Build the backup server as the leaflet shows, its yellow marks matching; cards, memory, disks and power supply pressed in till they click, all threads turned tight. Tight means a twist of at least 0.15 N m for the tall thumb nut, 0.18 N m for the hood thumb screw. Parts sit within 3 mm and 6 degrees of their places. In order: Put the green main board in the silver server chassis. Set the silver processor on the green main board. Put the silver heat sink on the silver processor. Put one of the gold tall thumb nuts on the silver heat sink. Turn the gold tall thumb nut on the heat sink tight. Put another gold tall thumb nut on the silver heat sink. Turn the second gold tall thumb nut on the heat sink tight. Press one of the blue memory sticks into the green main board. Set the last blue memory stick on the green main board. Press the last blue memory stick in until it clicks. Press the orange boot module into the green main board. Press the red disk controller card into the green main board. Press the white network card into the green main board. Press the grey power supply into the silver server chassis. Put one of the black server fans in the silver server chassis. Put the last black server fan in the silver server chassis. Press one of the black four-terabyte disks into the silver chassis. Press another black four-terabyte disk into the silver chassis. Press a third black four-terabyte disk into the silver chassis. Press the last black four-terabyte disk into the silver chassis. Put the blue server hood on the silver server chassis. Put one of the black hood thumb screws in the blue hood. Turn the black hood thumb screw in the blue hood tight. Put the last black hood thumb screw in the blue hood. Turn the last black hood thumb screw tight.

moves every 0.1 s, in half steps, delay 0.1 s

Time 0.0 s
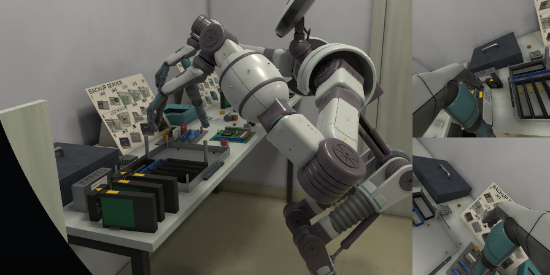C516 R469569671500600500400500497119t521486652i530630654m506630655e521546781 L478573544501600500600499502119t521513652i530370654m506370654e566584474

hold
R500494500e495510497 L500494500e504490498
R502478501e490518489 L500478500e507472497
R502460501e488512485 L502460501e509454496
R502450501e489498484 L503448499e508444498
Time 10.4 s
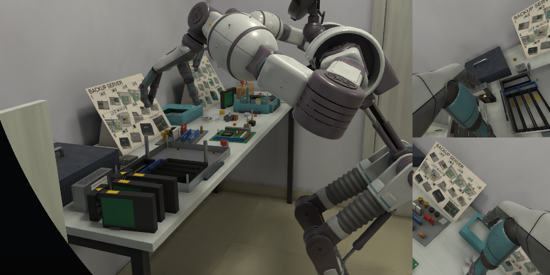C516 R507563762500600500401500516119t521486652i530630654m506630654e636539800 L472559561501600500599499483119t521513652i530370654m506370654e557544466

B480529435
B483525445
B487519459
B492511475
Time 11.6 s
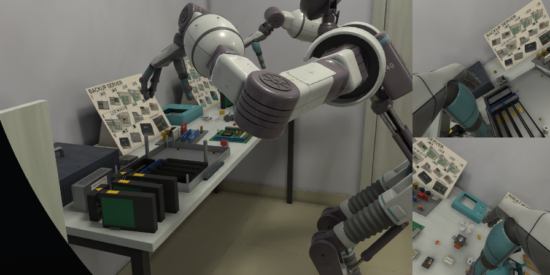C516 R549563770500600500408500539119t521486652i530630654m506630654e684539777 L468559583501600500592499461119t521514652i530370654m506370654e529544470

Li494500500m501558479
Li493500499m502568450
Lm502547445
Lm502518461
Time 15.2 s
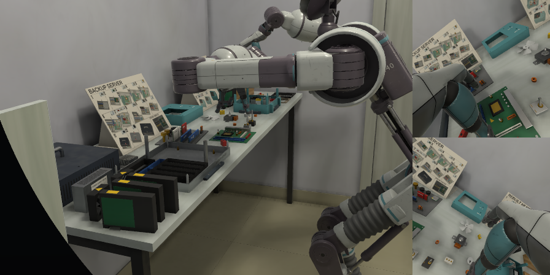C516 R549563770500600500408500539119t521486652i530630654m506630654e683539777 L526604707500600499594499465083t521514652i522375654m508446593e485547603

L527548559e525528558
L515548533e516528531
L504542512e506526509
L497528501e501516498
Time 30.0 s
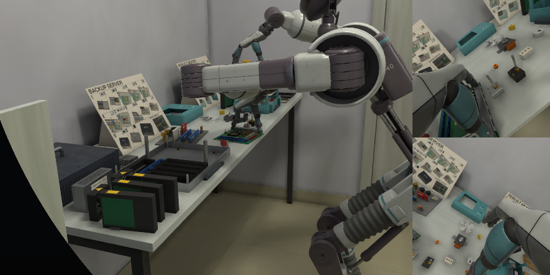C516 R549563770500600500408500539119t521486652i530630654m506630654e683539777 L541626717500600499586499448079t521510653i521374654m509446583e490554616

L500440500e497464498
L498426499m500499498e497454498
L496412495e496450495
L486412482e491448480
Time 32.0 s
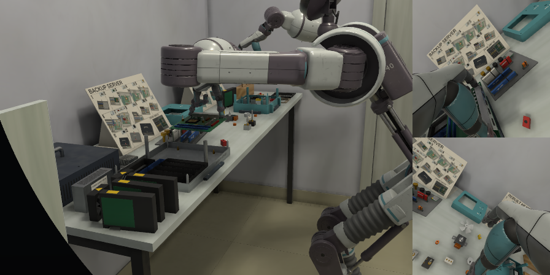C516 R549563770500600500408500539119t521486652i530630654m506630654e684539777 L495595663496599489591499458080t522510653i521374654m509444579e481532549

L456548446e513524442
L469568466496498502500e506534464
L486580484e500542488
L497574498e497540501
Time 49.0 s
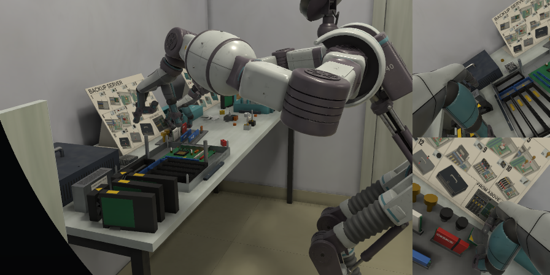C516 R464630731499600500404499528015t525533633i526582636m509554582e593559774 L460574560501600501592499460085t521514652i522370652m509446593e552541458

Rm500501501
Rm500500503
Rm500500503
hold
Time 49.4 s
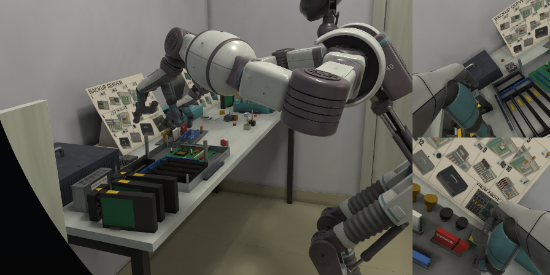C516 R464630731499600500404499528016t524532634i526582636m508555582e593559774 L460574560501600501592499460085t521514652i522370652m509446593e552541458

hold
hold
Rm500500501
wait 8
R500484500
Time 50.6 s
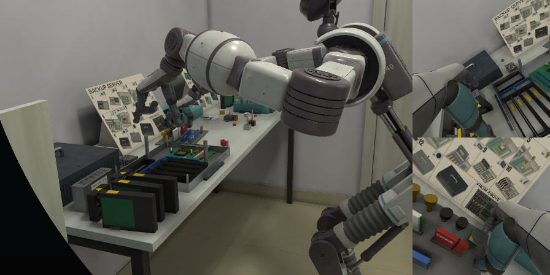C516 R464630731499600500404499528016t524532634i526582636m508555585e593559774 L460574560501600501592499460085t521514652i522370652m509446593e552541458

R500462500
R500436500
R500420496
R503412476e488456500
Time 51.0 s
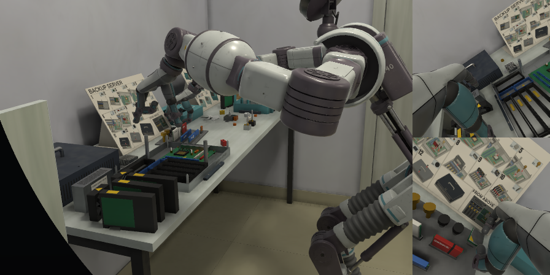C516 R464621731499600500404499528016t524532634i526582636m508555585e594557775 L460574560501600501592499460085t521514652i522370652m509446593e552541458

R505416451
R507438422501502498500
R509468399501504498500t500502499i501496498m500500499
R509490388501506498500i501495498m500500498e448496474
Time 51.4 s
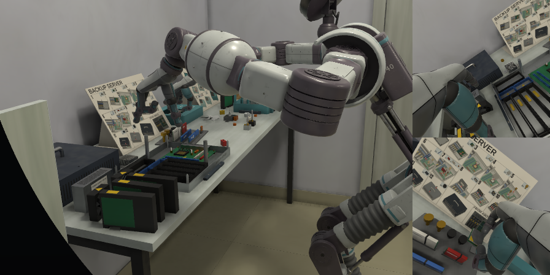C516 R465606719499600501404499530016t524532634i526582636m508555585e591550774 L460574560501600501592499460085t521514652i522370652m509446593e552541458

R510500386m500500497e444500469
R512504387500504500500t500503498m500500497e441502466
R513506385500504500500m500501497e437506461
R513504385500504500500e435506457
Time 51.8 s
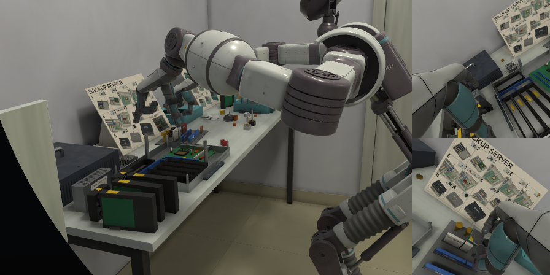C516 R467606696499600501406499533016t524533633i526582636m508555581e579550768 L460574560501600501592499460085t521514652i522370652m509446593e552541458

R512504387501504498500i501494497m500501498e430508449
R512504387501504498500e431506448
R512504387500504500500e428506438
R512506387500504500500e428506434
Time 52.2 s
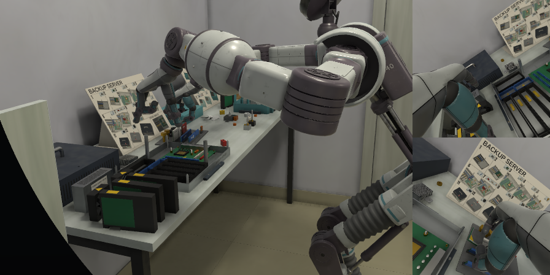C516 R470606672499600501407499536016t525533633i526582636m508556579e565551759 L460574560501600501592499460085t521514652i522370652m509446593e552541458

R513510385498504499500e430510430
R512520390500504500500e434516428
R512532399501504498500e441524428
R506554433e464534449
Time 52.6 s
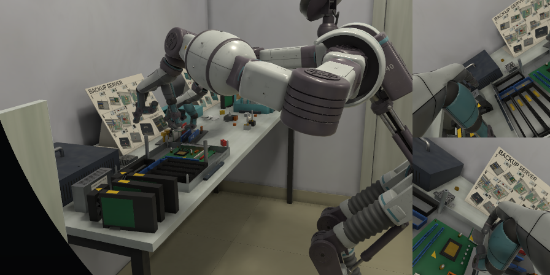C516 R472609649499600501408498539016t525533633i526582636m508556579e551554745 L460574560501600501592499460085t521514652i522370652m509446593e552541458

R503568469e487538475
R503566495e501536494
R502544501499500502500t499502499e504524500
R499522502i501495498m500499501
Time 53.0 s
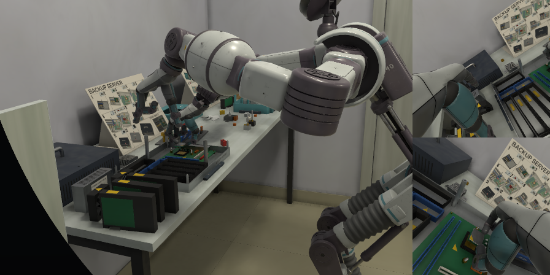C516 R473622643500600501408499540016t525533633i526582636m508556579e546561737 L460574560501600501592499460085t521514652i522370652m509446593e552541458

Rt499500500i501496498m500499502
R500500500m500499504
Rm500499504
hold
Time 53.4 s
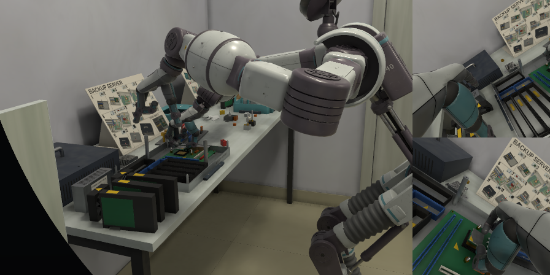C516 R473624643499600501408499539016t524532634i526582636m508555582e546562737 L460574560501600501592500460085t521514652i522370652m509446593e552541458

hold
hold
hold
Rm500500501
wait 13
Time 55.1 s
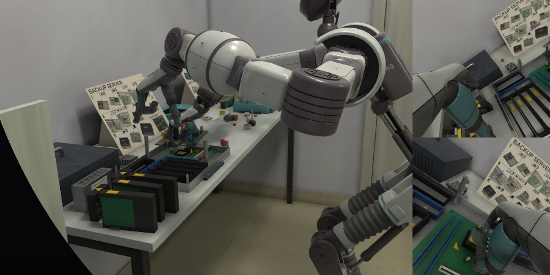C516 R473624643499600501408499539016t524532634i526582635m508554585e547562737 L460574560501600501592499460085t521514652i522370652m509446593e552541458

hold
hold
hold
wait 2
R500506500499498502500
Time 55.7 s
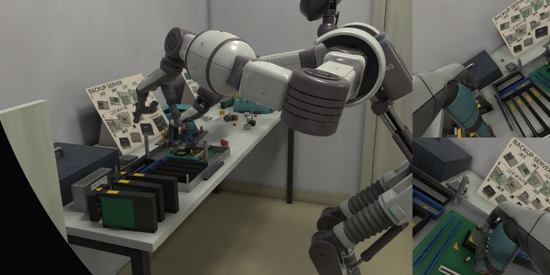C516 R473624643499600501408499539016t524532634i526582635m508554585e547562737 L460574560501600501592499460085t521514652i522370652m509446593e552541458

R502514501
R502516501
R500512500
R498510499
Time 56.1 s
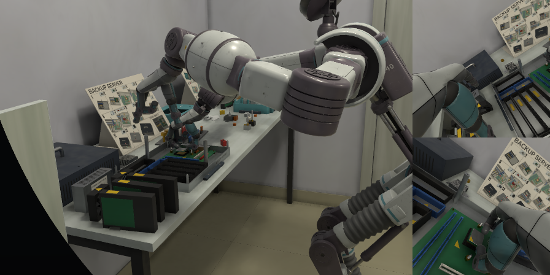C516 R473626643498600501408498539016t524532634i526582635m508554585e547564738 L460574560501600501592499460085t521514652i522370652m509446593e552541458

R501510498
R501508498
hold
hold
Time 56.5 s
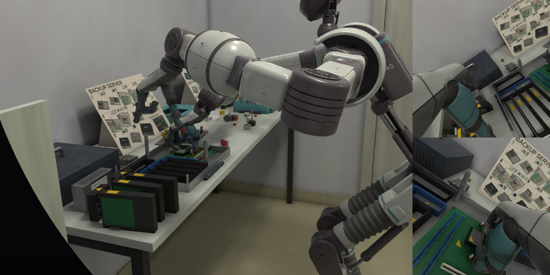C516 R473627643498600501408498539016t524532634i526582635m508554585e547565738 L460574560501600501592500460085t521514652i522370652m509446593e552541458

Rt500502499
hold
Rm500500499
Rt500501500i500498500
Rt500499500i500501500m500500501
Rm500500501
Rt500498500
Rt500498500i500502500
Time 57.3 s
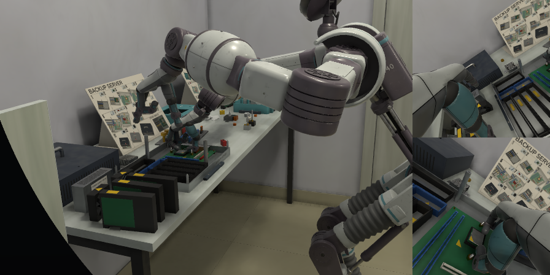C516 R473628643498600501408498539017t524532633i526582635m508554585e547565738 L460574560501600501592499460085t521514652i522370652m509446593e552541458

Rt500496500i500504500
Rt500493500i499509500m500500501
Rt500492500i498510500m500500504
Rt500493500m500500506
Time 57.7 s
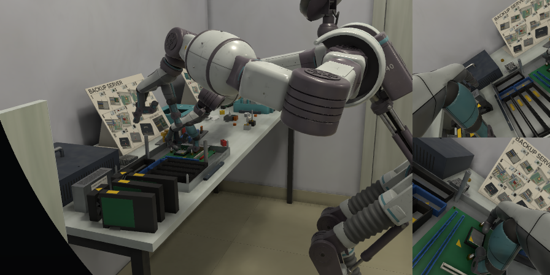C516 R473628643498600501408498539025t524526633i526588635m508554585e547565738 L460574560501600501592499460085t521514652i522370652m509446593e552541458

Rt500499500i499501500m500500506
R500490500t500503500i500498500
R500478500m500500502
R500468500e498476503
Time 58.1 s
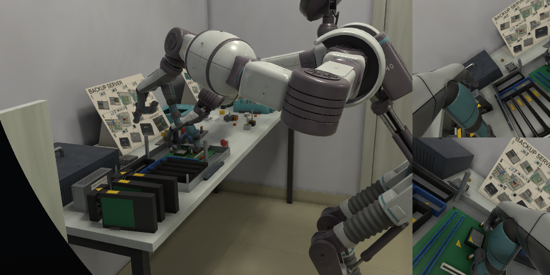C516 R473627643498600501408498539028t524524633i525591635m508554592e547565738 L460574560501600501592499460085t521514652i522370652m509446593e552541458

R500462500
R499462502
R500470500
R500482500
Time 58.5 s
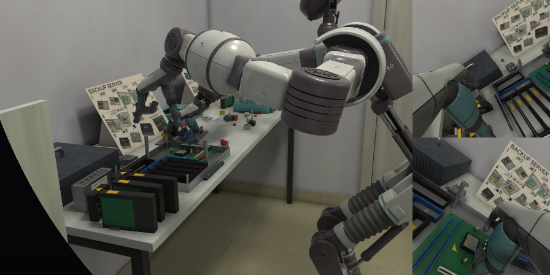C516 R473619643498600500408498539027t524525633i525591635m508554592e547561738 L460574560501600501592499460085t521514652i522370652m509446593e552540458

hold
hold
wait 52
Li501500501m499500508
Li504500501m498490533
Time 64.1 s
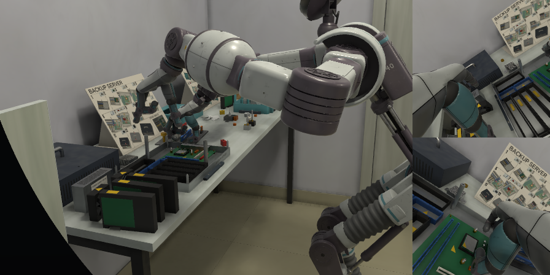C516 R473618643498600501408498539027t524525633i525591635m508554592e547560738 L460574560501600501592499460085t521514652i522370652m509446593e552540458

Li507501501m497459555
Li506501501m498429550
Lm499436527
hold
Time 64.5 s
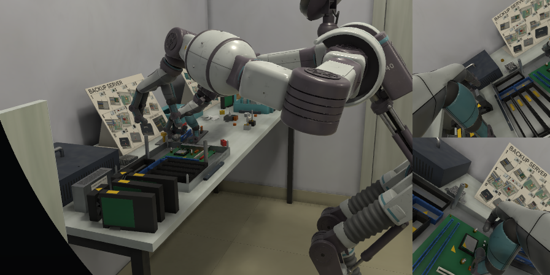C516 R473618643498600501408498539027t524525633i525591635m508554592e547560738 L460574560501600501592499460111t521514652i529370653m505394654e552540458

Lm500486499
Lm500495500
R501494503 L498502503t500498501i500502501m500503500
R501476506 L493504512500508500500t500495501i500506501m500508500
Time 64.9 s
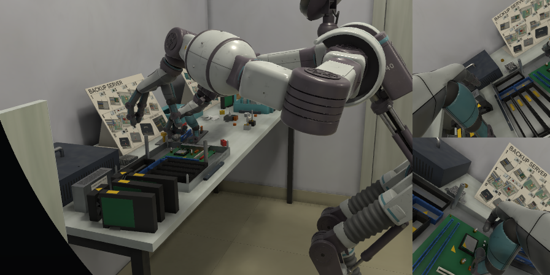C516 R473618643498600501408498539027t524525633i525591635m508554592e547560738 L460574560501600501592499460119t521514652i529370654m506370654e552540458

R508456514e507470516 L486508522500516500500t500491501i500509501m500512500
R521440534e521460534 L480514535500524500500t500489501i500509500m500511500
R535436557e540460556 L475518543500532500500t500489501i501509500m500511500
R546444578e560468573 L472520553500536500500i501510500m500511500
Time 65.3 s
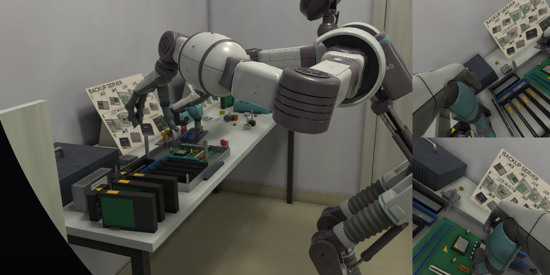C516 R476608648498600501408498539027t524525633i525591635m508554593e549555742 L457577565501600500586499448101t521504653i529382655m506384654e548540460

R551458591e573476576 L469520554500538500500i500510500m500511500
R555470596e583482578 L468522555500538500500t500499498i500511500m500510500
R557474597e590484575 L469522554502538501500t500495499i500509500m500505500
R557478597e596484572 L469520554502538501500t500492500i500504500m500503500
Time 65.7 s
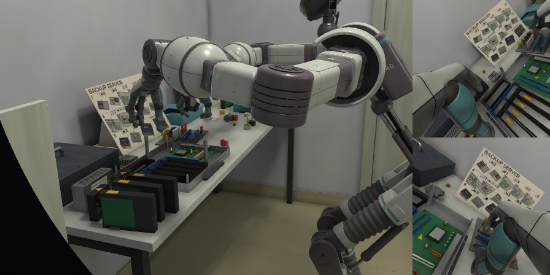C516 R487599666497600501408497539027t524525633i525591635m508554593e563549757 L451581577502600500568499427081t521497654i530395655m506397654e537539465

R557476597e603484569 L469518554502536501500t500490500i500503500e445490539
R557476597e607484562 L469520556500536500500t500496500i500504500m500503500
R557476597e614484559 L469520554500538500500t500502500i500500499m500501500
R555476596499500497500e615484551 L469522554500538500500t500500499i500500499
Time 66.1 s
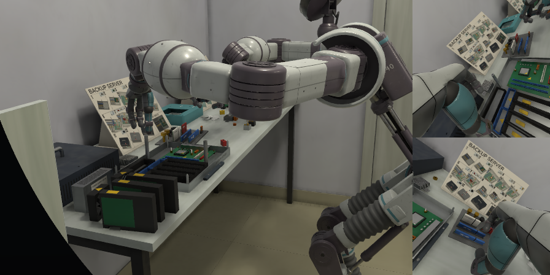C516 R499595686498600501408498539027t524525633i525591635m508554593e585546772 L444585588501600500546499411069t521489654i530400655m506399655e525537474

R555478596e619486544 L469522554502538501500t500496500i500499500
R555478596e625488541 L469520556502538501500t500495500
R557476597e630490534 L470520555500538500500t500492500i500506500m500502499
R557476597501500498500e628490526 L470522555500538500500t500498500i500500501m500499500
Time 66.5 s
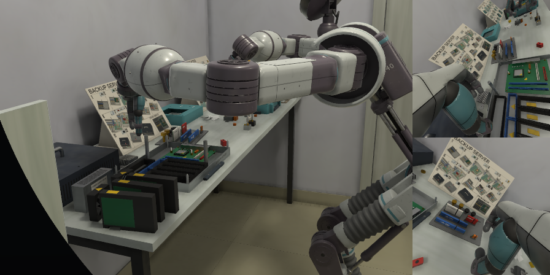C516 R511590706499600500408499539027t524525633i525591635m508554593e611543782 L438590599501600500519500402067t521486653i530399654m506399655e513537485

R557474597e629484517 L468520555499536502500i500499500m500499500
R555478596 L469524554499536502500t500502500
R555476596 L469522554500538500500
R557478597 L469526554500538500500
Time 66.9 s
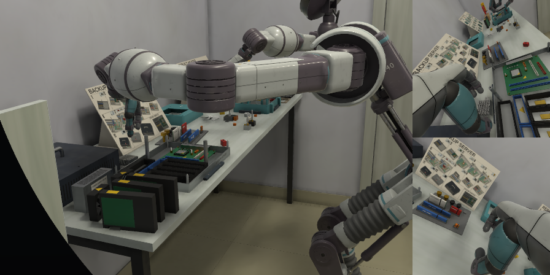C516 R523585726499600501408499538027t524525633i525591635m508554593e638541785 L432594611501600500492500400065t521485653i530399655m506399654e501538499

R557476597498500499500 L468530555500538500500
R555478596 L469538554499538502500
R555476596 L472548549499532502500
R555478596 L482560533499522502500
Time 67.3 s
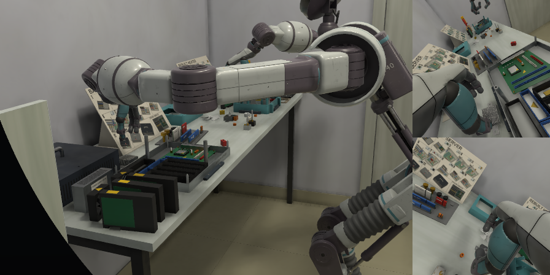C516 R534580746500600500408499538027t524525633i525591635m508554593e662540783 L425601622501600500465500406066t521485653i530399654m506399654e491543517

R555478593 L490566515e483524534
R551478581 L497556505500504500500
R544480570 L500538500
R533486553 L500518500
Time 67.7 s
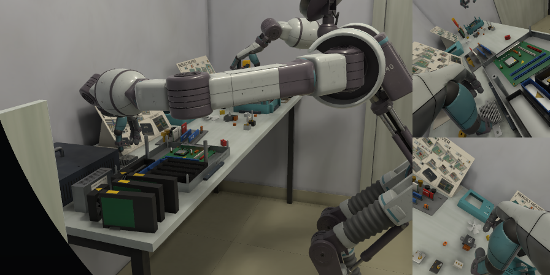C516 R545575764499600500408499538027t524525633i525591635m508554593e681540778 L424613626501600500458500409066t521485653i530399654m506399654e487549526

R522494537499502497500
hold
R501498506
hold
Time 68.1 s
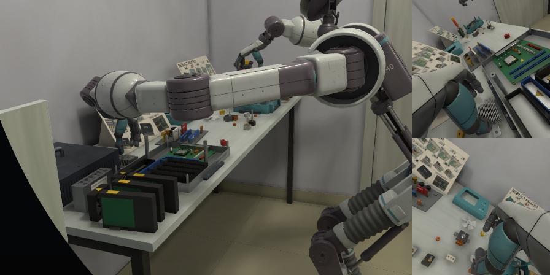C516 R549574771500600499408501539027t524525633i525591635m508554593e686539776 L424614626501600500458500409066t521485653i530399654m506399654e487550526

R500500500
L500502500
L500514500499504502500
L498528499497506501500
L498538499498506499500
